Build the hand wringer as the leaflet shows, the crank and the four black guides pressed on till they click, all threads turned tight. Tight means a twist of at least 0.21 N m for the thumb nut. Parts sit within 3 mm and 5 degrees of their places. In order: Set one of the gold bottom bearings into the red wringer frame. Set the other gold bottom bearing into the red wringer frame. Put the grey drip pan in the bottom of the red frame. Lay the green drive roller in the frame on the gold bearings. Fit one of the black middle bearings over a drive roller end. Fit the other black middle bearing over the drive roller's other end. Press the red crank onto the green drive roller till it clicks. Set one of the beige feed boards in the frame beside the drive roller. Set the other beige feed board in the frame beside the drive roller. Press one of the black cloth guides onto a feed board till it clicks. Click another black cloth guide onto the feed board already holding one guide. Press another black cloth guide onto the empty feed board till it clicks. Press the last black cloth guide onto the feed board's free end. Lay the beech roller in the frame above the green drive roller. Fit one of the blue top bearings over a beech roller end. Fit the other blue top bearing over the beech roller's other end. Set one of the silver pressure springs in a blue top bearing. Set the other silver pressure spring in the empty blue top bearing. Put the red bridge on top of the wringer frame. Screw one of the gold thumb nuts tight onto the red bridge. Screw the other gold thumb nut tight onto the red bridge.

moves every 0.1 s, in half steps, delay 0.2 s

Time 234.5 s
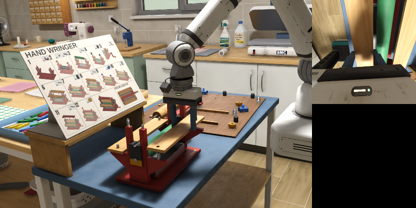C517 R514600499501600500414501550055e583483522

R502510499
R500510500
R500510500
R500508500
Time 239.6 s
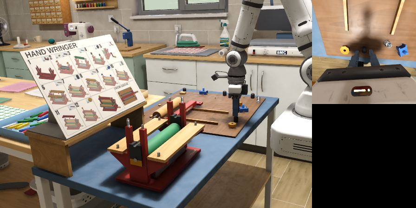C517 R573622582500600500533500594031e601476563

hold
hold
R500500500502500499469
R501500502
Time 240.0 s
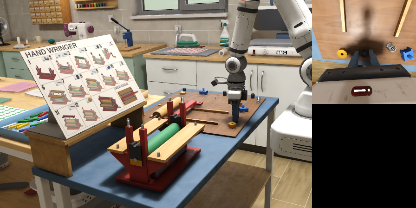C517 R573627583500600500533500594031e596479567

R500500500500500500500
hold
hold
hold
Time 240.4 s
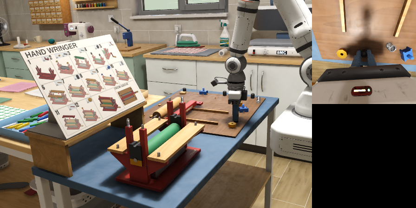C517 R573627583500600500533500594018e596479566

hold
hold
R500474500
R493450497
R472428490500498500500
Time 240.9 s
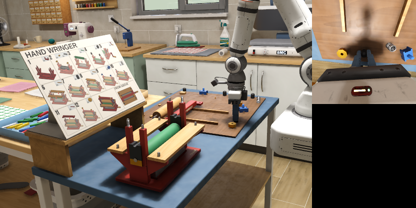C517 R573627582500600500533500594018e596479566

R444422480500496500500
R412428472500494500500
R394440466500492500500
R382450462500488500500
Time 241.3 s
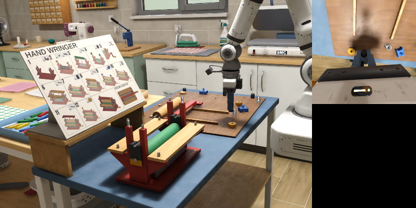C517 R565612580500600501531499595018e605473557

R378458460500484500500
R378460460498484501500
R380462459498482501500
R381462456498482501500
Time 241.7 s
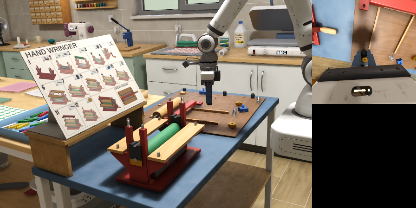C517 R541602572501600501522498597018e602473551

R382462451500482500500
R385460441500484500500
R393460431499484503500
R408462417499486503500
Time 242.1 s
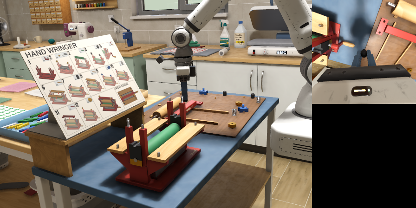C517 R517594562501600501510499599018e591478548

R423470404498490501500
R439500406498494501500
R454532418498496501500
R474552450
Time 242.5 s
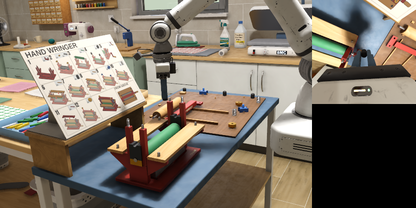C517 R499588544500600501501499600018e581483542

R490550480
R502532499
R501512502
hold
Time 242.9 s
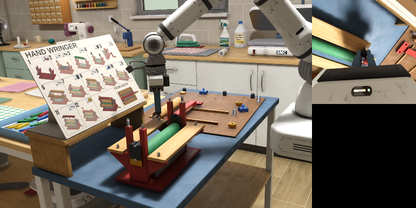C517 R494597536500600500500500600018e574488538

hold
R501506502
R503512501
R503514501
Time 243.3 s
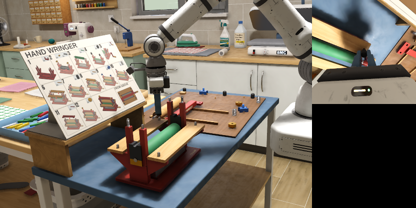C517 R494598536500600500500500600018e573488538

R500514500
R500514500
R500516500
R500514500
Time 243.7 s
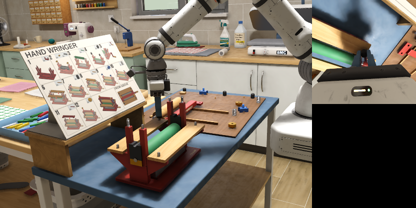C517 R494601536500600500500500600018e572489538

R500514500
R500518500
R500522500
R500524500
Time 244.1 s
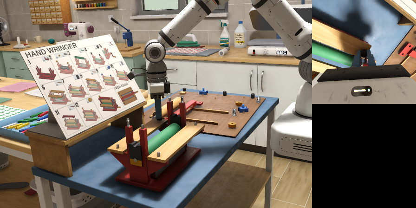C517 R494603536500600500500500600018e571490538

hold
hold
hold
R500510500
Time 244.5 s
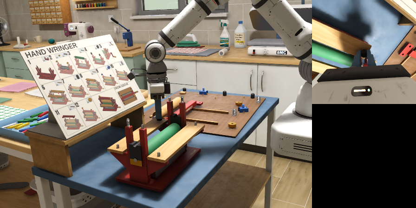C517 R494603536499600500500500600018e571490538

R500502500
R500498500
R500496500
hold
hold
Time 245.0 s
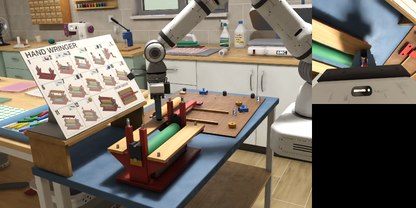C517 R494603536500600500500500600018e571490538

R500496500500502500510
hold
hold
hold
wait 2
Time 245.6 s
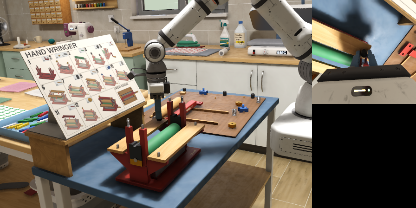C517 R494602536500600500501500600027e571490538

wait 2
R501474502
R504448507500500500503
R520432535500502500500
R540440565500504500500
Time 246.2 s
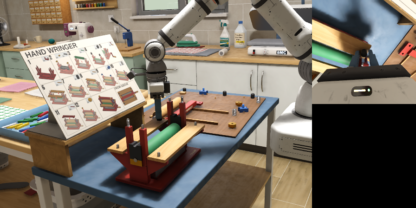C517 R494601536500600500501500600028e572489538

R556464593500508500500
R566488605500514500500
R568506611502520499500
R569514613502526499500
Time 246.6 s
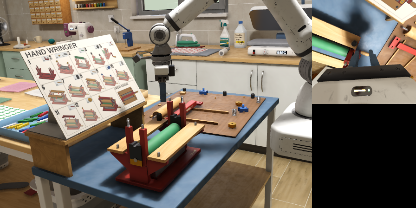C517 R501589547500600500504500600031e582482542

R569516613500530500500
R569516613500536500500
R569516613502540499500
R569516613501542497500
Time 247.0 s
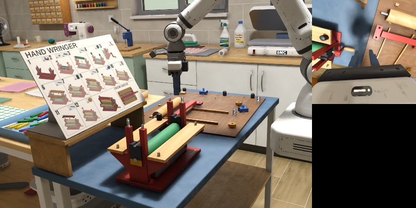C517 R515591570500600500521500598031e589479551

R569516613500544500500
R569514613500546500500
R569514613502548499500
R569516613502548499500
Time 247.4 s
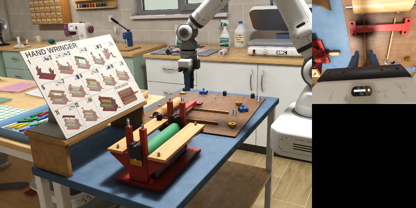C517 R529595594500600500548500588031e595478560

R569516613502546499500
R569516613500546500500
R567514614500544500500
R567516614502544499500
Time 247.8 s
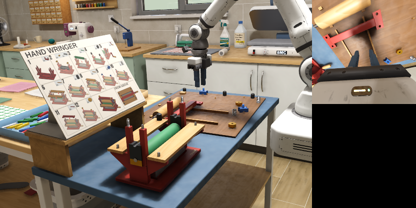C517 R543598617500600500575500567031e598479570

R567514614502540499500
R568514611502536499500
R569514613502530499500
R569516613502526499500
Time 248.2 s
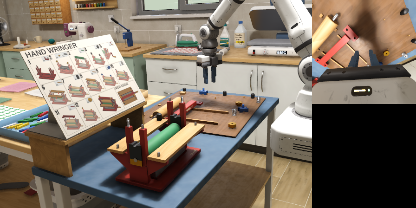C517 R557601640500600499591500541031e602483583

R566522612500520500500
R566528608500516500500
R558544596
R546558577502504499500
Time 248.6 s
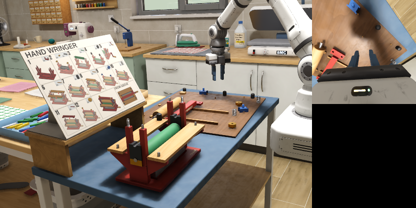C517 R570604663500600499597500523031e606490597

R528562546
R510554520
R502532503
hold
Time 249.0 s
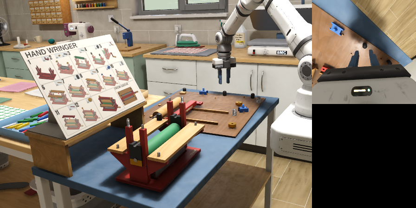C517 R580615679500600499598500518031e608501609

hold
hold
hold
R500518500
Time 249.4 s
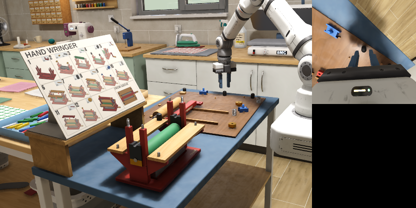C517 R580619680500600499598500518031e607503611

R500534500
R500542500
R500534500
R500520500
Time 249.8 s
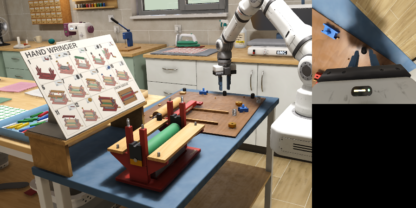C517 R580624680500600499598500518031e607505612

hold
hold
R499500498500500500469
hold
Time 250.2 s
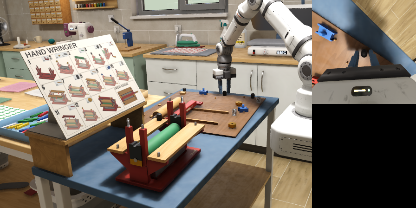C517 R580628680500600500598500518031e606507614

hold
hold
hold
hold
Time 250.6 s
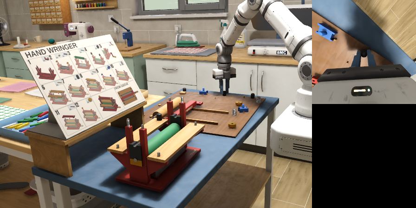C517 R580628680500600500598500518018e606507614

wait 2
R499474498
R495448492
R480430465
R464430438500498500500
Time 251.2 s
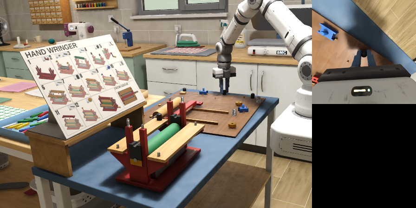C517 R580625680500600500598500518018e606506614

R446442411500496500500
R437458396500492500500
R431474387500488500500
R429480384497484499500
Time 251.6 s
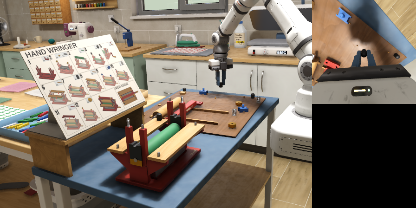C517 R572612666500600500598500520018e605495602

R429484381497482499500
R431484383498478501500
R431484383500476500500
R429482384500474500500
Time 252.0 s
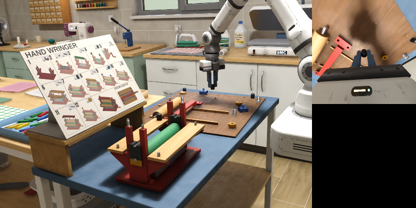C517 R558608642501600500595499531018e600487588

R429482384498470501500
R429484384498468501500
R429484384498466501500
R428484382498466501500
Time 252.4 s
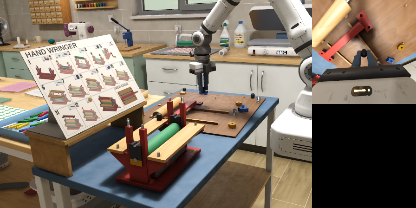C517 R543604618501600500587499549018e596482575

R429482384498464501500
R429482384498464501500
R429482384498464501500
R428484382500464500500
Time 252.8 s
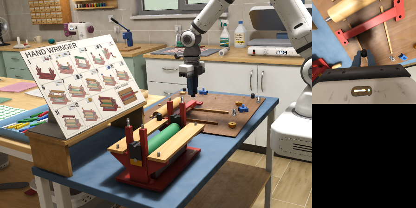C517 R529601594501600500572499569018e592480563

R428484382500462500500
R429482384498462501500
R429482384497464499500
R429482384497466499500
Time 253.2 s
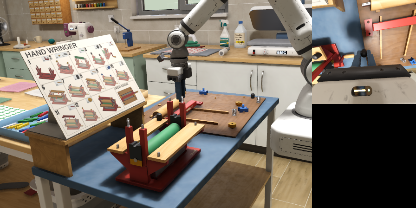C517 R515597570501600501552499586018e587480553

R428484382500468500500
R429484384498468501500
R429482384498470501500
R429482384498474501500
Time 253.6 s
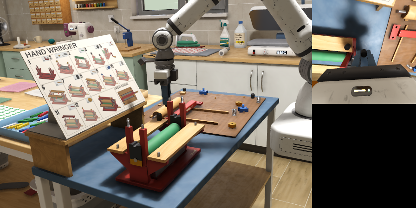C517 R501594545501600501530499595018e580484543

R429482384500476500500
R431482383498478501500
R429482384498482501500
R429484384498486501500
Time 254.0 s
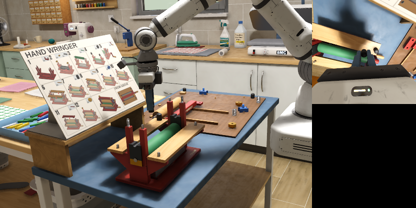C517 R486590521501600501511499599018e571490533

R429488384500488500500
R432496385500492500500
R438516395
R447536412
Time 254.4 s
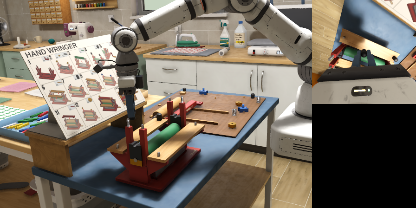C517 R472587497501600501501499600018e560503521

R465550446
R483552478
R495532496
R500512500
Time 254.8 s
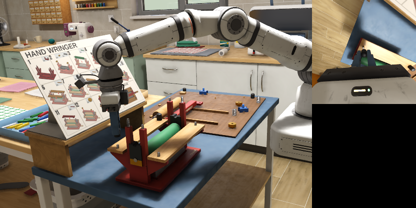C517 R463595482501600501501499600018e550522511

hold
hold
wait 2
R503506501
R503512501499498503500
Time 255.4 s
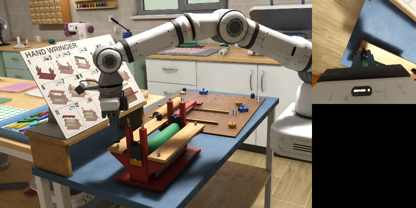C517 R463598482501600500501500600018e549524511

R500514500
R500514500
R500514500
R500516500
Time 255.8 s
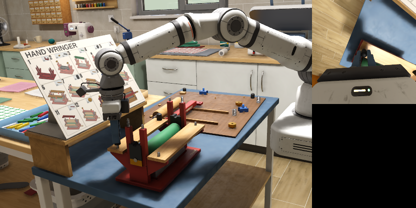C517 R463600482500600500500500600018e550523511

R500514500
R500516500
R500518500
R500522500
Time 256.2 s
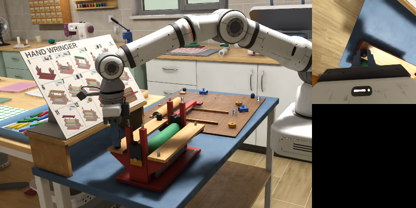C517 R463603482500600500500500600018e549524511

R500524500
hold
hold
R500512500
R500502500
